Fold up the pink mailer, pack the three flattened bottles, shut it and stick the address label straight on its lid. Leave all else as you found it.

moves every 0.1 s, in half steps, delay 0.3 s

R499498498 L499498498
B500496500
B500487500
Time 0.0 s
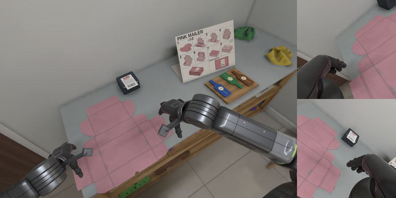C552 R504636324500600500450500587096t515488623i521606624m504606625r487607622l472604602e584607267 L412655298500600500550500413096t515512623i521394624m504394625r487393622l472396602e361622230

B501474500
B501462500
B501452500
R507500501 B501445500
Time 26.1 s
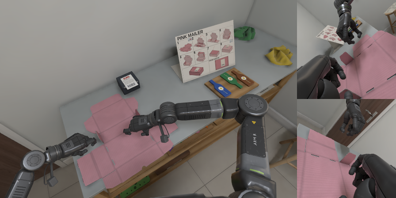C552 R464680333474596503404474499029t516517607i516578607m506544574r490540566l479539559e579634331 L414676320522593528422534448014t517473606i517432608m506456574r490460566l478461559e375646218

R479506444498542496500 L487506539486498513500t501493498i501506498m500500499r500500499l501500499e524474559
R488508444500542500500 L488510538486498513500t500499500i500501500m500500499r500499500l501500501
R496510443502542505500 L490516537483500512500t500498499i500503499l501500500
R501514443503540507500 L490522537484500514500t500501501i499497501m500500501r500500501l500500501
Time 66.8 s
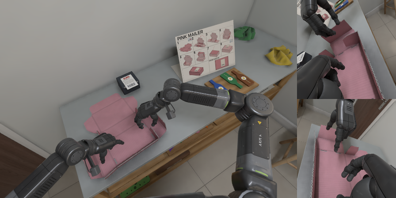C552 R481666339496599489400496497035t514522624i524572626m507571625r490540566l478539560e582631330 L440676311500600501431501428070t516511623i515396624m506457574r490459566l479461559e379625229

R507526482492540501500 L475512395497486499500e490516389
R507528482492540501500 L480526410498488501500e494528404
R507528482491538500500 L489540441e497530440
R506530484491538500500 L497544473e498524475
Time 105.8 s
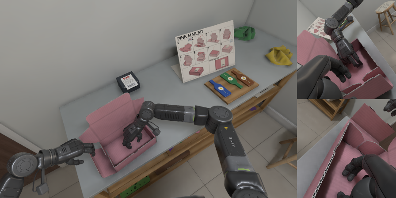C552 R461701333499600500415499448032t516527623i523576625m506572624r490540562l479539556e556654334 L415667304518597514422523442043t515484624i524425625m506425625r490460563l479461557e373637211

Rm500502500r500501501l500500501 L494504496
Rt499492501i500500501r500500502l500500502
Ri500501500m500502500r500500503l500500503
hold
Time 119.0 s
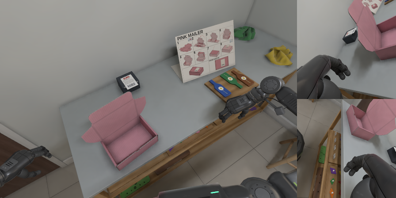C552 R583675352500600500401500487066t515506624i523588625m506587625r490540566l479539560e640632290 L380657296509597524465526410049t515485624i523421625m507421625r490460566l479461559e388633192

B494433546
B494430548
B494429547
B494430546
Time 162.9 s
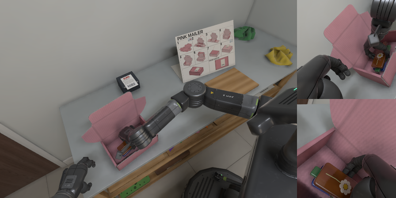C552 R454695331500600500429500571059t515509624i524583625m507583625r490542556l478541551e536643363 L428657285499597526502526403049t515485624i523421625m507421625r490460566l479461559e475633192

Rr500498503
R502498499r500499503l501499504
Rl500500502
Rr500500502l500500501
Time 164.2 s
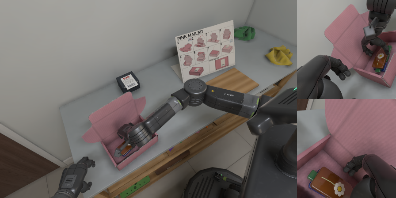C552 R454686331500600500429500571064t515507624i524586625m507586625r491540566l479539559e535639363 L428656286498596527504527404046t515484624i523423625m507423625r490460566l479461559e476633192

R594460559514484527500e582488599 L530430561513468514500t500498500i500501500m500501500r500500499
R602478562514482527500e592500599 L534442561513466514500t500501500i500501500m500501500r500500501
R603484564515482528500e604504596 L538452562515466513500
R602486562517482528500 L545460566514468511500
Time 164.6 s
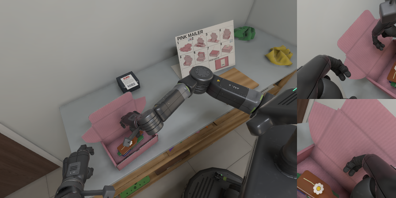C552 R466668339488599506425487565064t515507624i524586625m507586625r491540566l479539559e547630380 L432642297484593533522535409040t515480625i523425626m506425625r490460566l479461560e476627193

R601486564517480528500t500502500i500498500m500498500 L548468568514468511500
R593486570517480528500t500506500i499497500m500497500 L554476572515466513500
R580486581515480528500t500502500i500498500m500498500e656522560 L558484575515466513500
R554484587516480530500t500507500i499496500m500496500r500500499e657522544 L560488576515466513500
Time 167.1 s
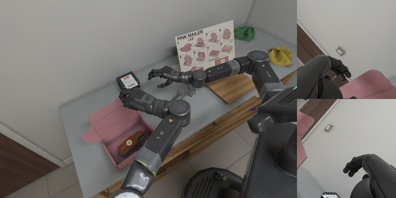C552 R492656398423562518440421514059t515510624i524584625m507584625r490540566l479539559e619642407 L465629345434570527559571461040t515481624i523426625m506425625r490460567l478461560e472612253

hold
B500502499
B502510493
B504522485
R497496493 B506535475
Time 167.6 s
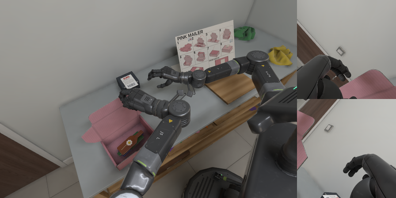C552 R491656398423562518440421514059t515510624i524584625m507584625r490540566l479539559e619643407 L465629345434570527559571461040t515481624i523426625m506425625r490460567l478461560e472612253

B508546468
B510555462
B512562458
B513566454
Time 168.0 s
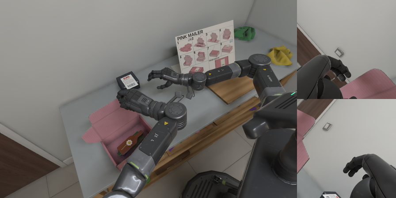C552 R491656395425562523441421518059t515510624i524584625m507584625r490540566l479539559e618642396 L461629343436570531556571457040t515481624i523426625m506425625r490460567l478461560e462612251

B513566453
B513565454
B513562456
B511558460
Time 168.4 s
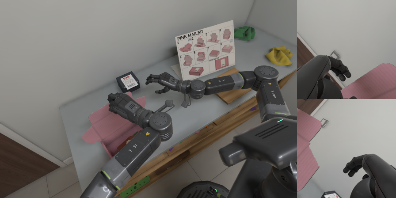C552 R488656388428562531443421524059t515510624i524584625m507584625r490540566l479539559e616642378 L453629341439570538552571452040t515481624i523426625m506425625r490460567l478461560e447612249

B509549466
B507539473
B505526481
B502514490
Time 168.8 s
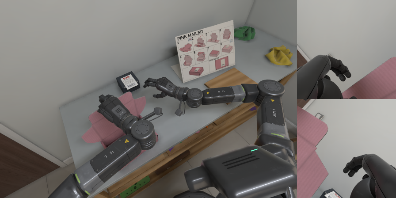C552 R485656383432562540447421531059t515510624i524584625m507584625r490540566l479539559e611643356 L445629340445570545545571446040t515481624i523426625m506425625r490460567l478461560e427612250

hold
hold
hold
hold
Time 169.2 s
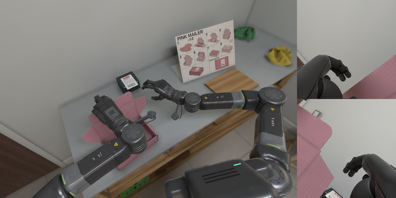C552 R484656380434562543448421533059t515510624i524584625m507584625r490540566l479539559e608643346 L441629339447570548543571444040t515481624i523426625m506425625r490460567l478461560e418612251

hold
hold
hold
hold
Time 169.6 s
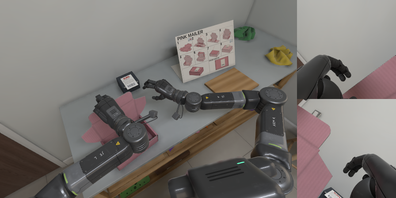C552 R485656381434562543448421533059t515510624i524584625m507584625r490540566l479539559e608643346 L442629340447570547543571444040t515481624i523426625m506425625r490460567l478461560e418612251

L487506515t500497500i500503500m500503500
L476514530t500495500i500505500m500504500
L476528530m500504500
L489530514t500495500i500505500m500504500
L496526502t500496500i500505500m500504500
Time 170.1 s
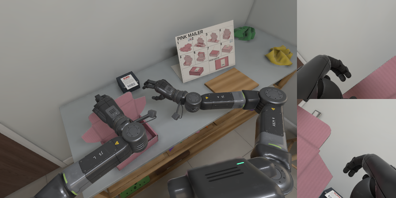C552 R485656380434562543448421533059t515510624i524584625m507584625r490540566l479539559e608642346 L441630341447570547543571444037t515480624i523427625m506427625r490460567l478461560e418613251

L501512497503500501500t500496500i500505500m500504500
L500504496t500496500i500505500m500504500
L502502495503500501500t500495500i500505500m500504500
L501500493503500501500t500495500i500505500m500504500
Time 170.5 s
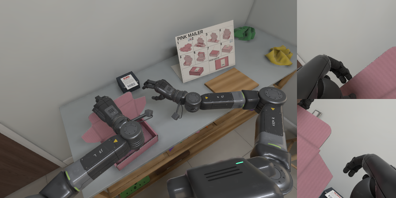C552 R484656381434562543448421533059t515510624i524584625m507584625r490540566l479539559e608643346 L438635345447570547543571444026t515474625i523434625m506432625r490460567l478461560e417617252

L503500492503500503500t500495500i500505500m500504500
L504498489503500503500t500495500i500505500m500504500e498494496
L506500489503500503500t500495500i500506500m500504500
L508500488506500504500t500497500i500501500m500504500
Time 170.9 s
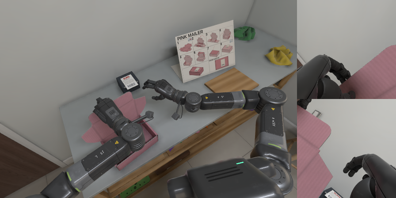C552 R485656381434562543448421533059t515510624i524584625m507584625r490540566l479539559e608642346 L439636344446568549542572445014t515468625i523440626m506437625r490460567l478461560e417618252

L510502487507500506500t500500499m500504500
L511506484510500509500m500505500
L512508482513500510500t500492498i499506498m500502499r500500499l501500499
L514514478519500513500t502478493i498513496m499507496r500500497l501499498
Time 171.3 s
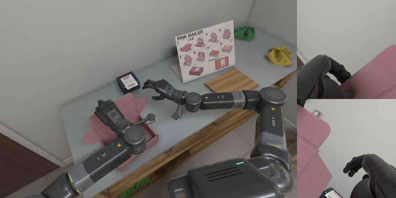C552 R485656380434562543448421533059t515510624i524584625m507584625r490540566l479539559e608643346 L440636343444566551540575447009t515466625i524442626m506441625r490460567l478461560e417617252

L515518476521500517500t504467485i497519492m499513492l501500497
L515524476523500518500t505466483i496521491m499516491r500500497e507518515
L513530479523500518500t505469484r500500497l501500497e511520519
L512536484524500520500r500500497
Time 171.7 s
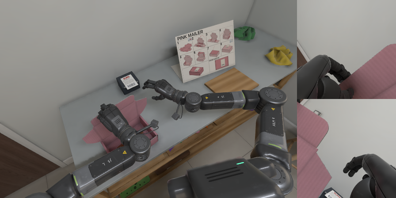C552 R485656380434562543448421533059t515510624i524584625m507584625r490540566l479539559e608643346 L443638339439553558533584457003t515461624i525443626m506443625r490460564l479461558e417620254

L510538487524502520500t503477489i494513494m497511494
L508544488524510520500t501493498i497504499m498504499r500500501l500500501
L505548487523520518500t500502500i499500500m499500500
L501550487519528513500t500503501i501499500m501499501e473548475
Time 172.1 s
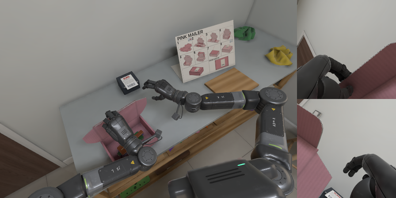C552 R485656380434562543448421533059t515510624i524584625m507584625r490540566l479539559e607643346 L445641336434538565524593470000t516458623i527447625m509445624r490460561l479461555e418622256

L497548488516534511500t500501500i500502499m501501500r500500501e464556459
L493544490511536506500t500502501i500502499m500501500e459554446
L493540494509536505500t500504500i500499499m500498499e466548447
L494532496506528504500t500509501i499493499m499492500r500500501l500500501e473538455
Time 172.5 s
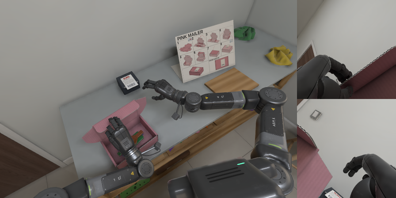C552 R484656381434562543448421533059t515510624i524584625m507584625r490540566l479539559e607642346 L446649334443518580509598484003t515460623i528442626m508442625r490460563l479461556e415632253

L496524495503522503500t500504501i497498499m499497500r500500502l500500502e481534462
L500508476t500507501i496495499m499494500e479532457
L499496452i496498499m498497499l500500502e475522448
L476488427492502497500t500510500i496492499m498492499r500500501e467496421
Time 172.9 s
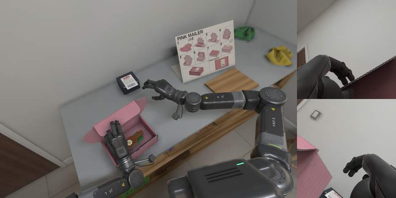C552 R484656380434562543448421533059t515510624i524584625m507584625r490540566l479539559e608642346 L446655333459512591504599488016t515466624i527435625m508434625r490460564l479461557e409640244

L448486418484504494500t500514500i496488499m497488499e460468386
L423490416478504490500t500517500i496482499m497482499e460454356
L415494422475504489500t500515500i497483498m498482498
L411496428474504490500i498487499m501493500e489480323
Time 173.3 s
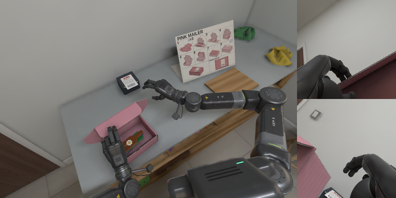C552 R485656381434562543448421533059t515510624i524584625m507584625r490540566l479539559e608643346 L444654324462516591504599485030t515473624i523428625m506427625r490460565l479461559e405642236

L410496435474506490500i500496500m502502501e506488322
R492498501 L410496466473506488500i503504502m502506502e514482365
R485498507 L410498505470506487500i504508502e514478424
R475498513 L417500550471506489500e503470492
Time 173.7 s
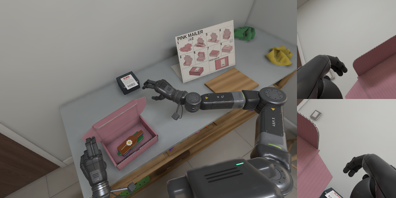C552 R484656380434562543448421533059t515510624i524584625m507584625r490540566l479539559e608643346 L428654309466534588510594468065t515490624i520408623m505410624r490460566l479461559e399635206

R472498517 L426502575474506490500e496462541
R472500517 L439504584477504493500
R477494517 L446498581482502495500
R483494510 L461496565489502496500
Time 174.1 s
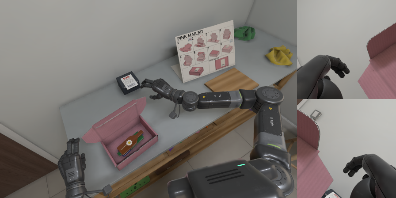C552 R481656382434562543448421533059t515510624i524584625m507584625r490540566l479539559e605642347 L411655312473552581516585450060t515491624i523415625m506416625r490460566l479461559e402631188

R488494508 L476496550
R493496503 L489498529e499492533
hold
hold
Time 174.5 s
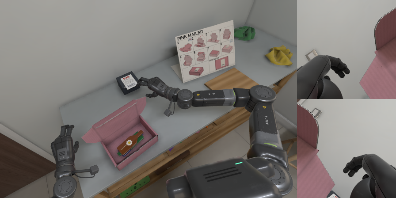C552 R476656385434562543448421533059t515510624i524584625m507584625r490540566l479539559e600643350 L401656326478562575518579441060t515491624i524415625m506416625r490460566l479461559e401625200

hold
hold
hold
hold
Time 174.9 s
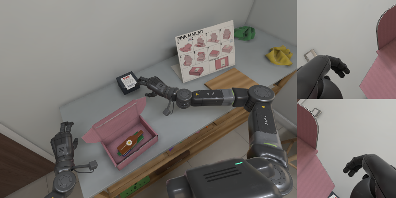C552 R475656386434562543448421533059t515510624i524584625m507584625r490540566l479539559e599643350 L400656329478562575518579441060t515491624i524415625m506416625r490460566l479461559e401624204

R503500501 L504500500
hold
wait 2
R486496484 L520496511
R474496470 L537496519
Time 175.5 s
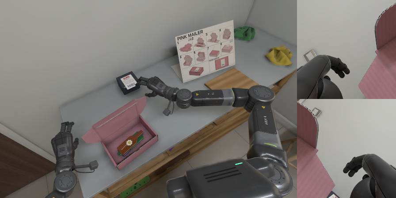C552 R476656386434562543448421533059t515510624i524584625m507584625r490540566l479539559e599643350 L400656329477562575518579441060t515491624i524415625m506416625r490460566l479461559e400624204

R476496465 L540496515
R490498472 L528498503
R499496474498500496500 L524496494497500499500
R500496471495500494500 L527496492493500499500
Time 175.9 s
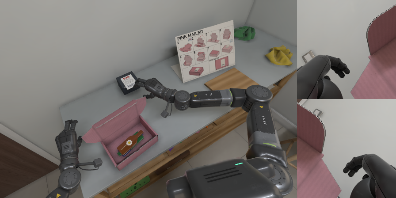C552 R472656382434562543448421533059t515510624i524584625m507584625r490540566l479539559e596644351 L405656332478562575518579441060t515491624i524415625m506416625r490460566l479461559e401623208

R498496470493500490500 L530496493488500497500t504500500
R497496469490500487500e489462505 L532494494482500495500t506499501
R494492463487498482500t507502501e485452505 L537492494479502492500t509498501
R495490459486496478500t510503501 L541490495476504491500t511496501e514452511
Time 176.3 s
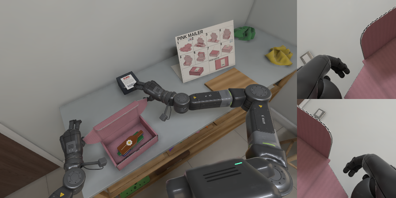C552 R472656378436564542446423535061t510508624i524584625m507584625r490540566l479539559e596643351 L408656331477564573519577439062t509492624i524415625m506416625r490460566l479461559e401622208

R492490458485494476500t510504501 L542490497473506493500t511495501e516452517
R488492459484492474500t505504500i500498500m500498500 L541490499470508492500t505496501i500502500m500502500e519448518
R483490462483488472500t501504500 L540488506468510492500t501496500e526434524
R479490463484488470500t500512499i500493500m500494499r500501498l500500498 L539490509466512493500t499488499i500506500m500506499r500499498l500500498e533432536
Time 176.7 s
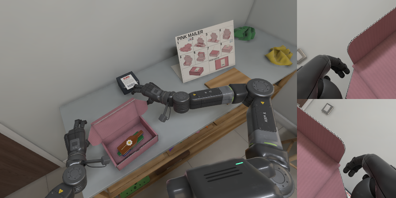C552 R472656372444575535436434539062t514507624i524584625m507584625r490540566l479539559e594635352 L415656329482575564520566428062t514493624i524415625m506416625r490460566l479461559e403614209

R481492471492494468500t501524497i499488499m499488498r500500497 L534492511469506503500t500477497i499512499m500511498r500500497e537434543
R482494475506502469500t503536492i499481497m499482496l501500497 L527494512473498514500t503465492i499519498m500518496l501500497e537444549
R483496481513506470500t502497501i500501500m500501501r500500502l500500501 L522496510477494521500i499516497m500515496r500500497e534458553
R485498481516506473500i501505501m500505502r500500502 L523498507479494522500t504484496i500508499m500507499e525474546
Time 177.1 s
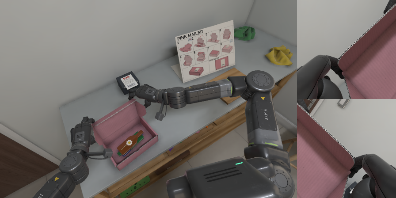C552 R469656365457587523422451540050t514514624i524580625m507580625r490540565l478539558e589624352 L422656330490588547517548414051t514486624i524419625m506420625r490460565l479461558e407603213

R494500476517504488500t504482503i501509502l500500502 L525500498493496518500t503497500i500501500m500499501r500500499e500508524
R509508472517502508500t506490501i500502500r500500501 L526504484511498515500t502510502i501494501m500492503r500500502l500500502e476542500
R517510470515500519500t508494501 L526506475523500512500t503517503i501490501m500489503r499499504l500500503e464558483
R519508470517500523500t508498500 L525506473526502510500t503517503i501491501m500491502e468556482
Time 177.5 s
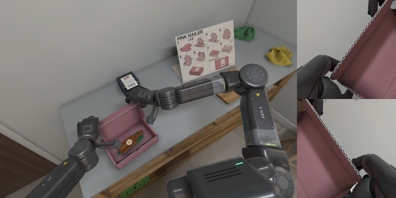C552 R467655362476591534415463538046t510516624i524577625m506576625r490540565l478539559e577614351 L426656331475591533514537408017t513466621i523433624m506435622r491460562l479461556e413595223

R518510472518498520500 L521508473526502510500t504514502r500500502l500500502e473550484
R520512471518498520500t507502500 L518510472525504511500t505509501e479548487
R520512471518496520500t506503500 L520512471525504511500e479548487
R518514472518496520500t506504500 L519512474525504511500t505502500e481548491
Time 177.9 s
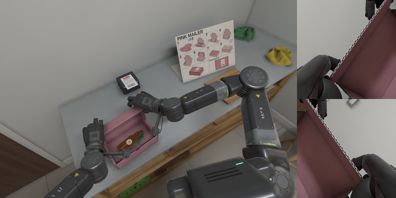C552 R470657357465584542420450534051t513511625i523577625m506576625r490540566l478539559e581618352 L430657328469584545510550414042t512482624i524424625m506424625r490459565l479461559e409603220

R519516474518496520500t506505500 L519514474525504511500e482548495
R519516474518496520500 L517516475525504511500t505499500
R519520474518496520500t505504500 L517520475523504512500t504498500
R517518475518496520500t505503500 L517518475525504513500t504497500
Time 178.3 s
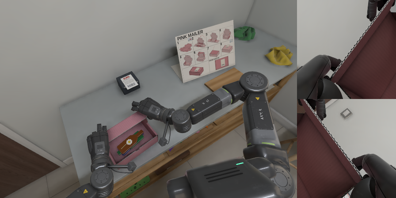C552 R473659353453571552427435523048t515514624i523577625m506576625r490540566l478539559e586628353 L433659323464571560502565424050t514488624i524423625m506424625r490460566l479461560e404614217

R520528471521494523500t504503500e512554497 L520526471529506516500t504497500
R521532469525492526500t502500500i500498500m500499500e515560495 L523532468531508517500t502497500i500501500m500501500
R521532469526490524500t500505500m500498500e515556493 L520532471528508518500t500496500e491572495
R517528475523490516500t500511499i500495500m500495499r500501498l501500498 L517528475523508516500t501486498i499507499m500506498r500500499l500500499e494570487
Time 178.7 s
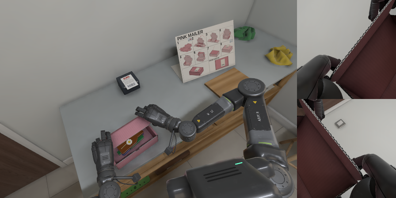C552 R477663349443557559436424512045t516517624i523577625m506576625r490540566l478539559e589638353 L436663318460557572494576436047t515486624i524423625m506424625r490460566l479461560e401625216

R516524477520490511500t501520496i499492499m500491498r500500497 L514524478514510518500t502473494i499513498m500512497r500500497l500500497e496560476
R515522480520490506500t503520495i499492498m500491497l501500497 L513522481510510517500t504464489i498519496m499516495l501500497e497548473
R514522483522490505500t503516496m500495498r500500497 L512524482510510517500t504474492i499518496m499511497r500500497e498542477
R511522484521488504500t503508498i500495499m500499500r500500497l501500498 L510526483509510520500t503484495i498522495m500510498r500500497l501499498e501536478
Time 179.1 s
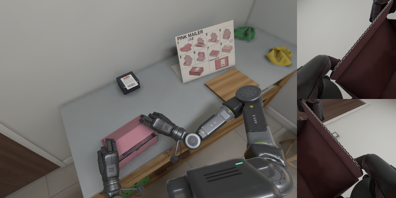C552 R480668344433541563445417496035t514523624i523573625m506571624r490540564l479539558e592646352 L440668314459540582481584449034t514477623i523425625m506430623r490460565l479461558e400637214

R511520486518490496500t501501500i500497500m500503501l500500498 L508526483502510519500t501496500i500513498m500504501l500500498e500520480
R510516487515494489500t501502500i500495500m500499501 L507522486493508518500t499500501i500507499m500501501e501506482
R511512491514494483500t500502500i500499500m500499500r500500501l500500501 L502518486484508518500t499499499i500500499m500497500r500500501l500500501e500496470
R511508495514490478500t500503499i500501500m500498499 L496514486480510520500t499498498i500497499e501492458
